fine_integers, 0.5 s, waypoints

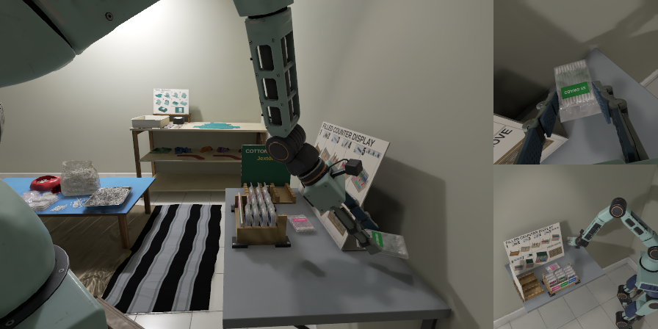R 598 -206 103, 37 -60 -71, -92 -31 -22, 56. Base. Camera 43 -283 400, 76 58 -28, 61 -79 3
59827,-20610,10343,21080,-16607,10423,5631,0,0,0

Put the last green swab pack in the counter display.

57044,-15444,21927,14483,-25938,12136,5451,9,20,0
